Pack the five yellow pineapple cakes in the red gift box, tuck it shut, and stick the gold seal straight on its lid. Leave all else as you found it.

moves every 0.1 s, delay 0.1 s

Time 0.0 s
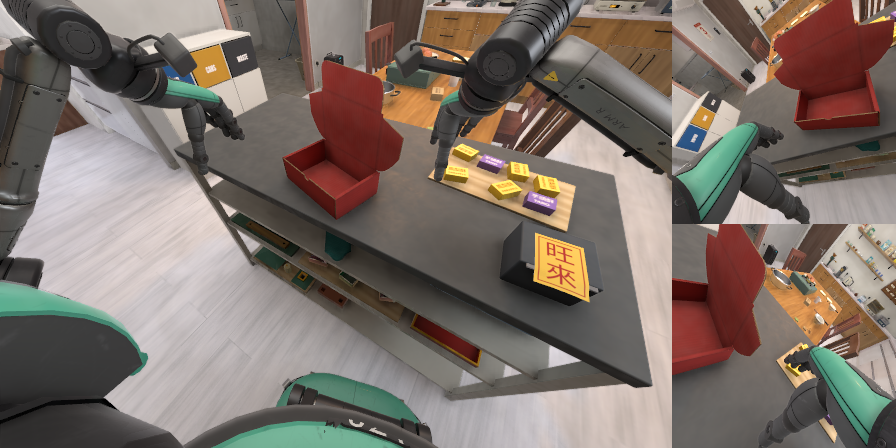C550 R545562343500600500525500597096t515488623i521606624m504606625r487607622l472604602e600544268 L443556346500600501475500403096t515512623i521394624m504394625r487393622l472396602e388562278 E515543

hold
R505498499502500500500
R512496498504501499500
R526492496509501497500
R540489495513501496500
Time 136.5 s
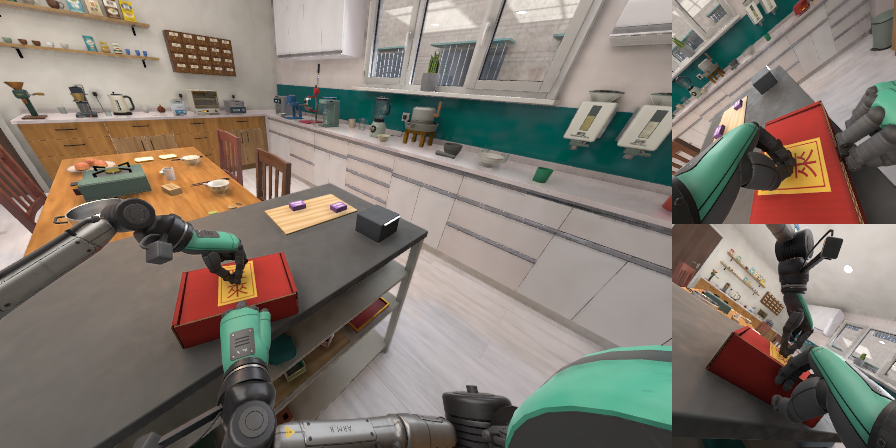C532 R457603317476576560475435572013t515532625i523561625m506559624r490540566l478539560e558605280 L447593341510600500425508434000t516456624i524450625m506452624r490457556l478458551e398563249 E475525

Rm501506502 L507504480
L507504480
L507504481e491500488
L505504485
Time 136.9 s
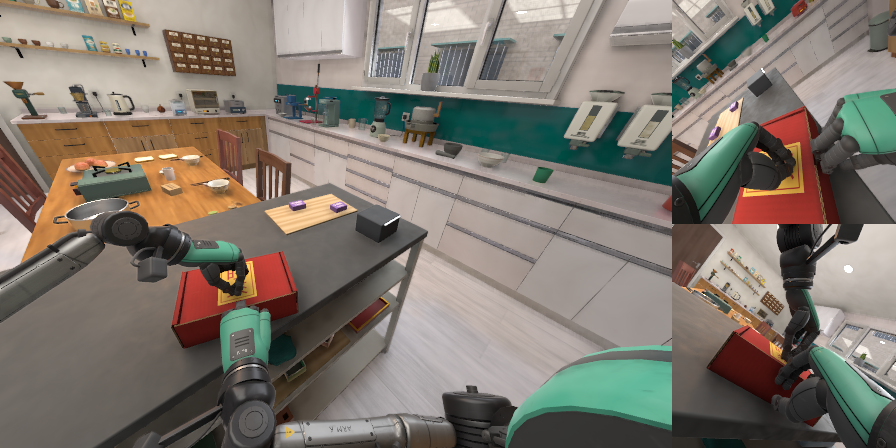C532 R457603317476576560475435572014t515532625i523561625m507561625r490540566l478539560e558605280 L450594333510600500425507434000t516456623i524450625m507452624r490457556l478458551e394565244 E475525

L503504490
hold
Rm500504501 L501503498
L500503499
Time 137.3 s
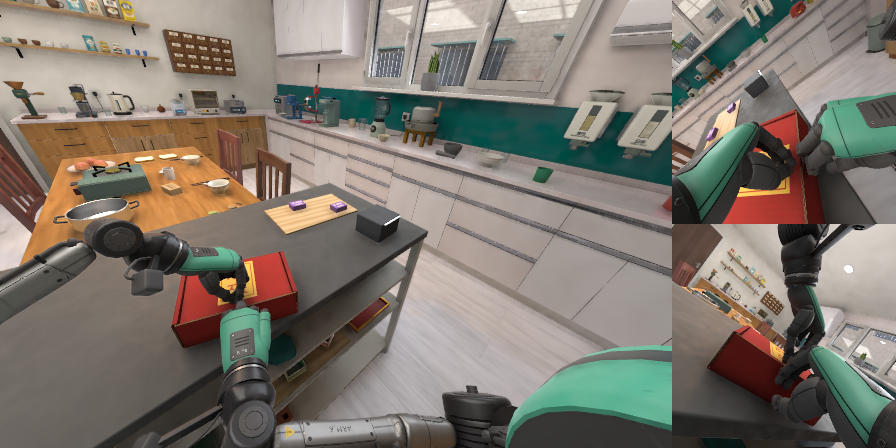C532 R457603317476576560475435572014t515532625i523561625m507561625r490540566l478539560e558605280 L452594328510600500425507434000t516456623i524450625m507452623r490457556l478458551e392564241 E475525

hold
Lt501486494i497508497m499505498
L499499501t500494497i499501499m500498500r500501502l501501501
L498495503t500510500i501488501m501486501r500504504l501502505
Rm500502501 L496490507t499521501i502482500m501479502r500502508l501503507
L495486512t499521501i500483500m500484501r500501507l500501504
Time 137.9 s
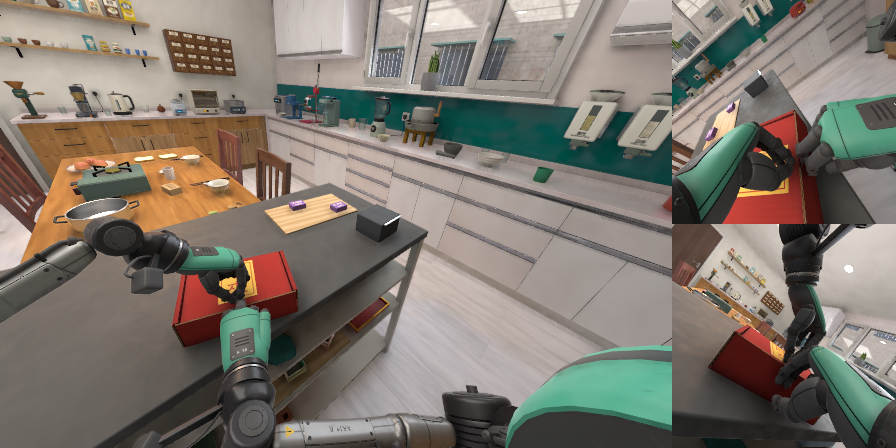C532 R457603317476576560475436572015t515532625i523561625m507564626r490540566l478539560e558605280 L452593329510600499425507434000t516456623i524447625m507448624r490459558l478459553e392564241 E475525

Rm500499501 L493489518t499514501i499489500m499489501l500500502
Rm500499500 L491495523i499495500r500500502l500500502
Rm500497499 L489500526
L489501527r500500501
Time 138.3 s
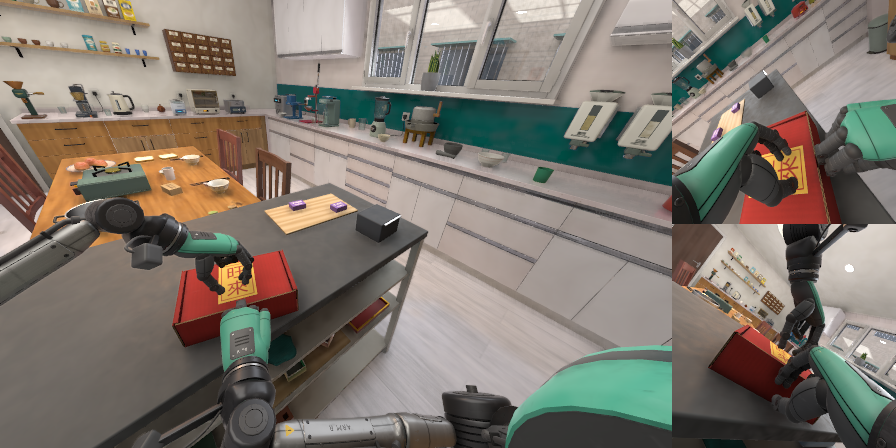C532 R457603317476577560474436572015t515532625i523561625m506564627r490540566l478539560e558604280 L449589335510599499425507434032t515477624i524430626m506430625r490460565l478460558e395562246 E475525

L489501526
L490500525
L491503521
L494506516
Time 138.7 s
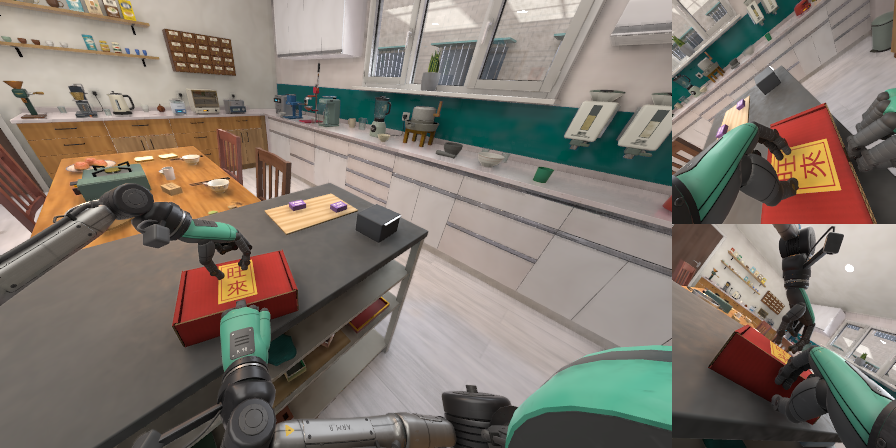C532 R457603317476577560474436572014t515532625i523561625m506562626r490540566l478539560e558604280 L445590346510599499425507434033t515478625i524429626m506429625r490460566l478461559e401560253 E475525

L497511507
L500511498
L504508489
L507506482
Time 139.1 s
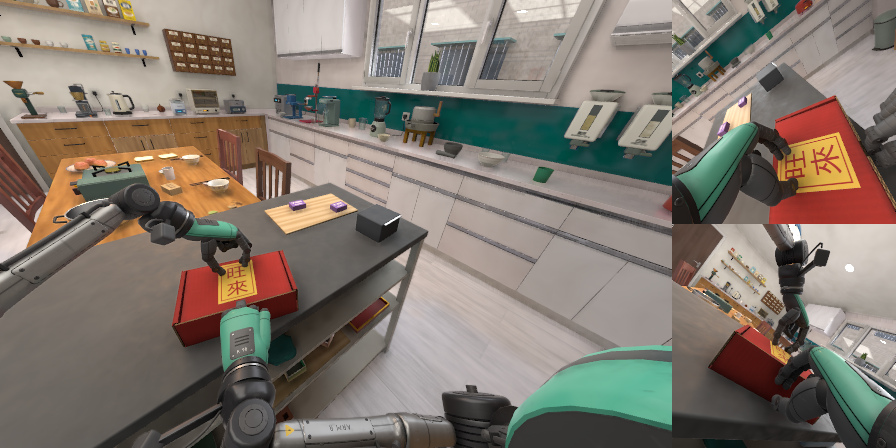C532 R457603317476577560474436572014t515532625i523561625m506562626r490540566l478539560e558604280 L443592350510599499425507434033t514477624i524429626m506429625r490460566l478461559e403560256 E475525

L509506479t503502501e486506484
L509506478t504503501
L510506477t509505502
Ri501501500m500505502 L511506476t514506502
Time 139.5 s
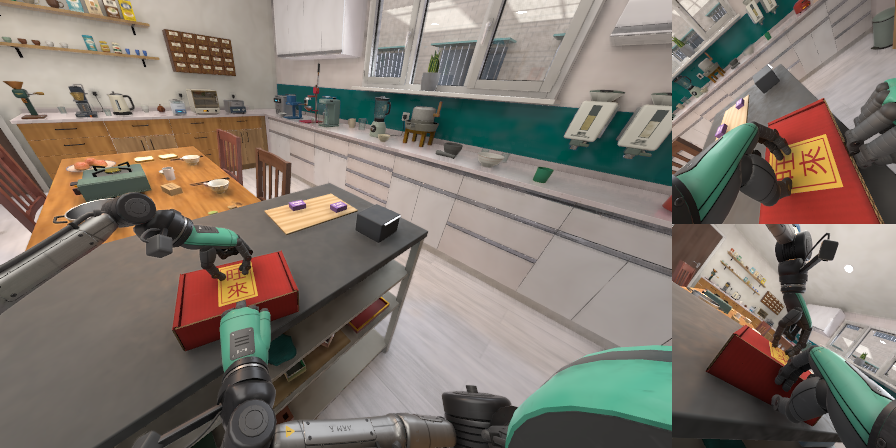C532 R457602317476576560475435572012t515532625i523561625m506557624r490540566l478539560e558605280 L446593343509600501425507434029t505474623i524429626m506429625r490460566l478461559e399561251 E475525

Rm500506502 L509507478t512506501
R499502503 L509507477t512507501
Rm501507503 L508506478t509506501
Rm501507503 L508506479t506506501
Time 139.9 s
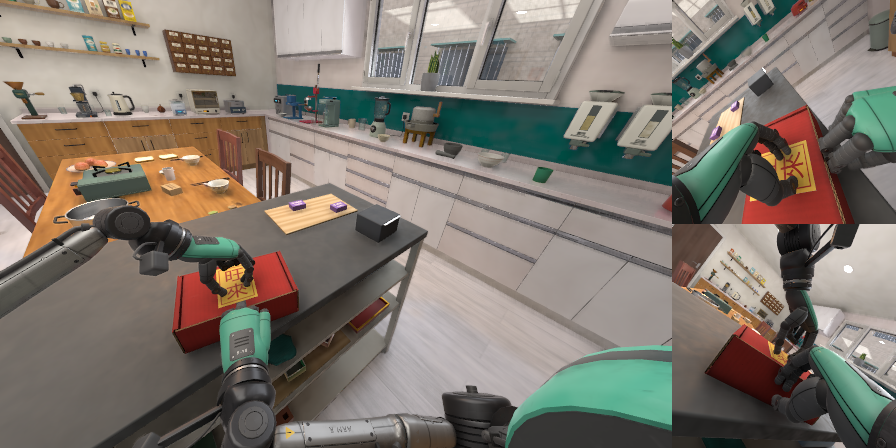C532 R457603317476576560475435572012t515532625i524561625m506558624r490540566l478539560e558605280 L449593335509600500425507434031t516476624i524429626m506429625r490460566l478461559e395563245 E475525

Rm501507503 L507506484t504506501
Rm501507502 L505505488t503506501
Rm500507502 Lt502506501
L501505497t501505501
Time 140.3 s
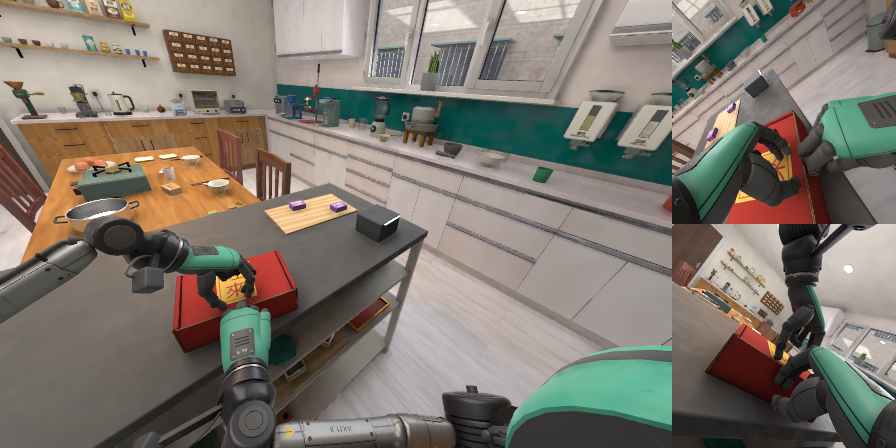C532 R457603317476576560475435572014t515532625i524561625m507561626r490540566l478539560e558605280 L452593328509600500425507434034t519478624i524429626m506429625r490460566l478461559e392564241 E475525

hold
Lt499504501
Rm500502500
Lt498507501i500497500m500496500
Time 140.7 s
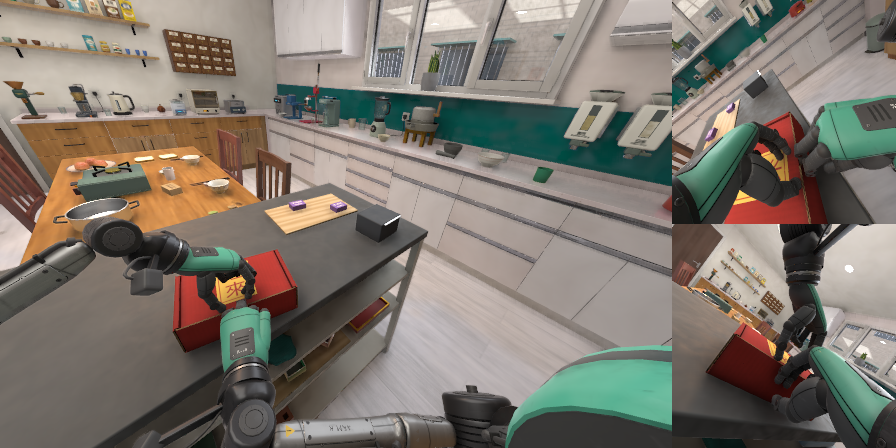C532 R457603317476576560474436572016t515532625i524561625m506564626r490540566l478539560e558605280 L452593328510600500425507434035t518479625i524429626m506429625r490460566l478461559e392565241 E475525

R500500499m500501500 L500502499t498510500i500494500m500494500
R502500495 L499497499t497510500i500495500
R504499490m500499500 L497488499t497510500
R505496488499500499500m500497499e503500499 L494479500t498503500
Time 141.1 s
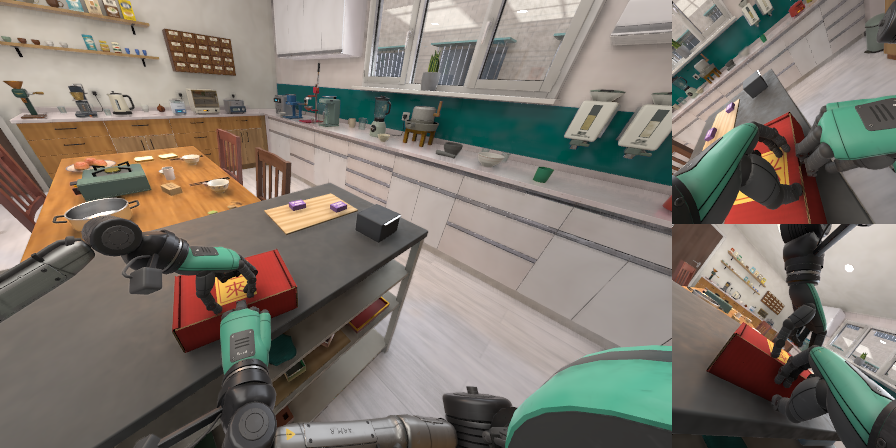C532 R457603316476577560475436572016t515532625i524561625m506565626r490540566l478539560e558605280 L452593327509600499425506434046t517485625i524424626m506424625r490460566l478461559e392564241 E475525

R506488491496499498500m500497499e499499502 L483475500t499496500
R506480498493499497500e494498505 L470475501
R505473504491499496500m500499500e488498507 L459478502t500495500
R504468508490499495500e482496510 L454481503
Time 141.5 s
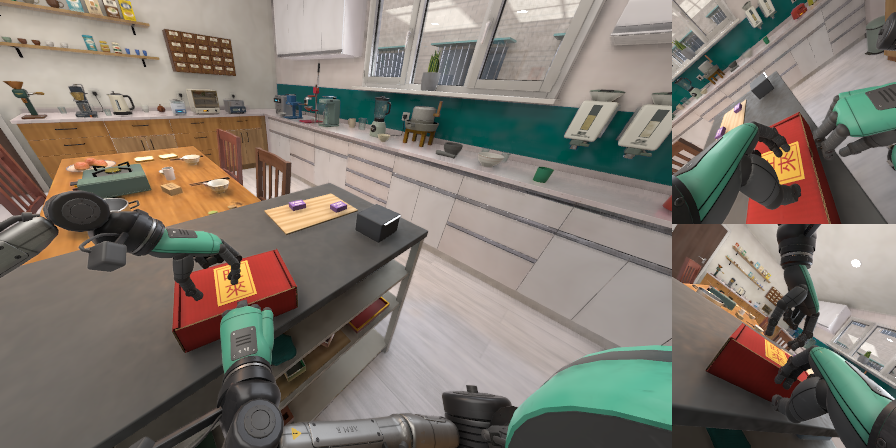C532 R460597313478581554472441576015t515532625i524561625m506562625r490540566l478539560e558604280 L444583328510600500425507434047t515485625i524423626m506423625r490460566l478461559e390561240 E475525

R503467511490499495500 L451487503
R503468512490499495500 L453491503
R502475510492499496500 L463496502
R501483507495500497500 L475498501
